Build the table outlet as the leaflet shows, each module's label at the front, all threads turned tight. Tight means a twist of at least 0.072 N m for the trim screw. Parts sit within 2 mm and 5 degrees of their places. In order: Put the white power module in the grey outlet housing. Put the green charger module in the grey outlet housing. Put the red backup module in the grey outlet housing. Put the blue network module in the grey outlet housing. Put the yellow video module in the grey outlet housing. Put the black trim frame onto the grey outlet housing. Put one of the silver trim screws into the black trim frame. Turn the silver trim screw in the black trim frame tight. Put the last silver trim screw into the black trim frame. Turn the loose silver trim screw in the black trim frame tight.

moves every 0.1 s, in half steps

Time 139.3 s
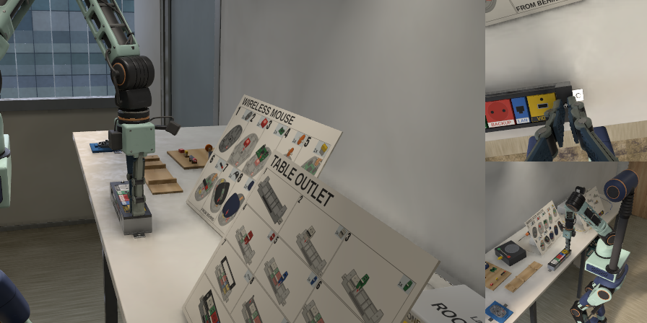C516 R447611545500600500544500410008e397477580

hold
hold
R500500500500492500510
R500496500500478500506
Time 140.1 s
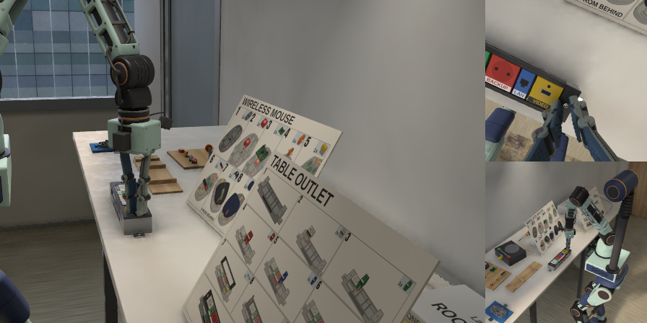C516 R447611545500600500588500452014e399472572

R500500500499388502500
R498500499499390502500
R500500500500388500500
R500500500500388500500
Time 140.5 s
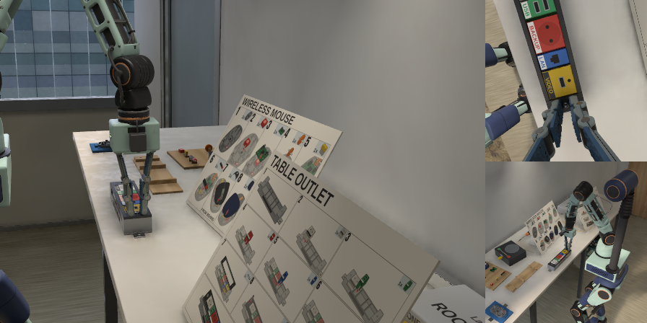C516 R447611545500600500590500543014e401467562

R500500500499388502500e508488465
R501500498498388501500
R500500500498388499500
R500500500500388500500
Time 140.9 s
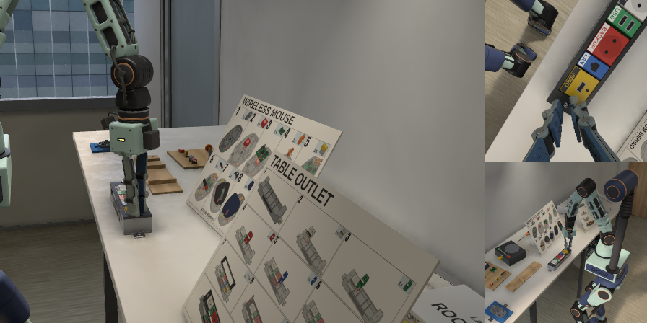C516 R447610545501600500528500596014e403465554

R500500500499388502500
R500500500499388502500
R500500500499388502500
R500500500500388500500
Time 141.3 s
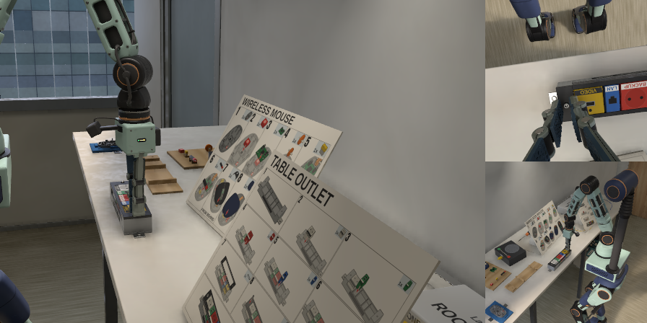C516 R447610545500600500446500584014e405463547

R500500500500390500500e504496478
R500498500498390499500
R500500500498388499500
R500500500499388502500
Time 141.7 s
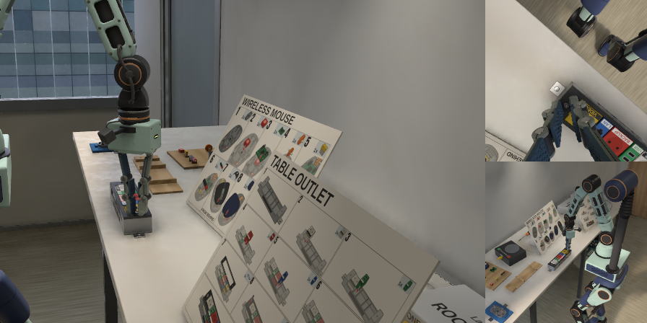C516 R447610545500600500401500517014e407462541

R500500500499390502500
R500500500500388500500
R500500500500390500500
R500500500500388500500
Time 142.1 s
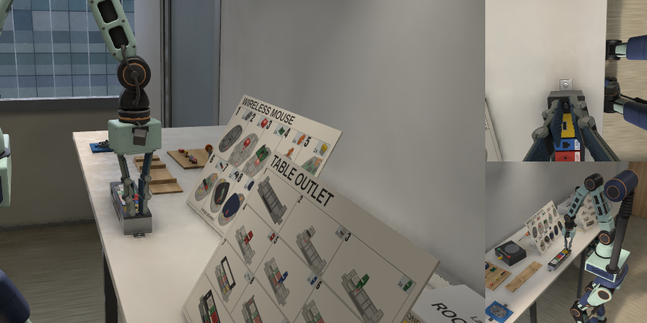C516 R447610545500600500422500438014e408462535

R500500500500390500500
R500500500500392500500
R500502500500414500500e506502487
R500504500500442500500
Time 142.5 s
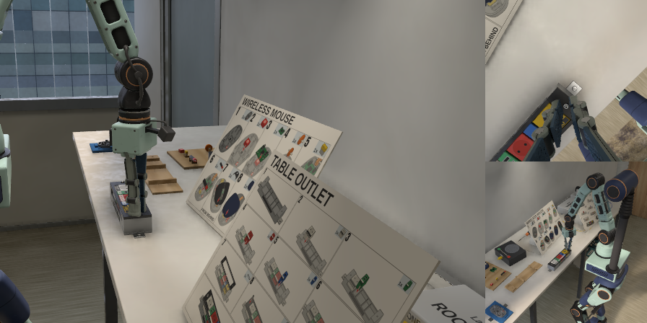C516 R447610545500600500481500402014e410462530

R499504502500468500500
hold
hold
R501502498500508500486
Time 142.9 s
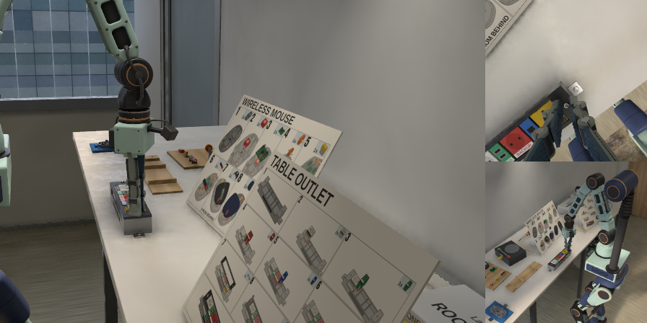C516 R447610545500600500490500400014e410462529

R501502498500522500500
R500502500500558500500
R500502500500594500500
R500502500500610500500
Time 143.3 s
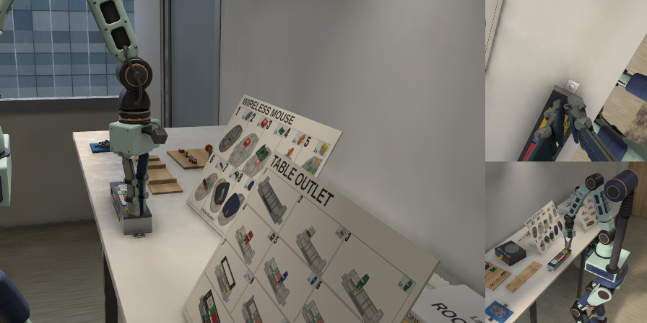C516 R447610545500600500443500418008e410462532

R500502500500612500500
R500502500500614500500
R500502500501614498500
R500502500501614498500
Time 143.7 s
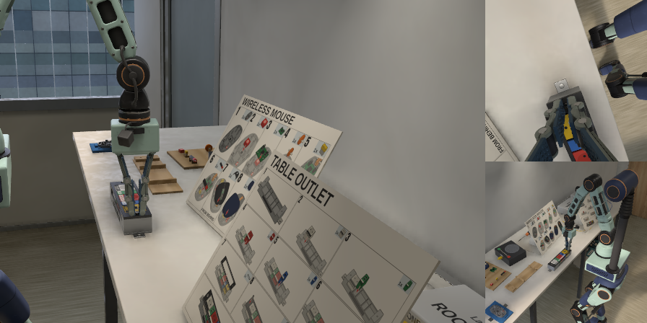C516 R447610545500600500401500488008e408462537

R500502500500614500500
R500502500500612500500
R500502500500612500500e493504538
R500502500500612500500
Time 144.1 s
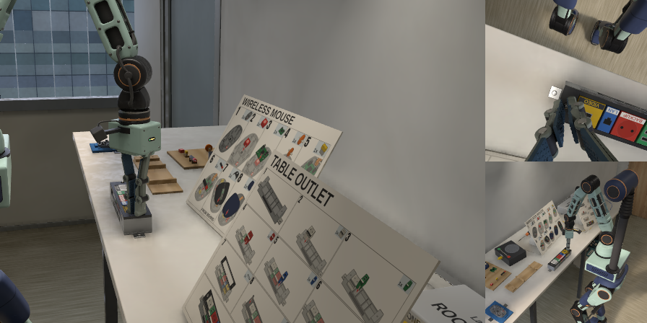C516 R447611545500600500425500566008e407463544

R500502500501612498500
R500502500501612498500
R502502501500612500500
R502502501500612500500
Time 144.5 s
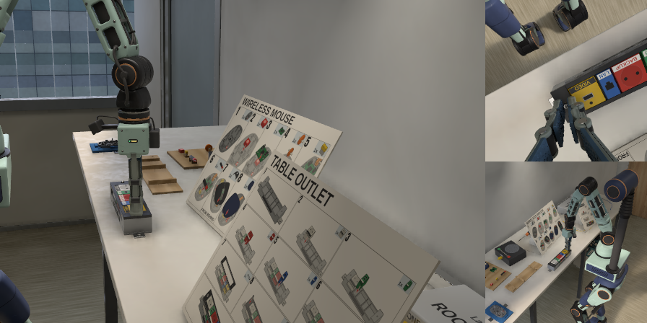C516 R447611545499600500499500600008e405464550

R502502499501612498500
R500502500501614498500e490512541
R498502499500614500500
R500502500500612500500
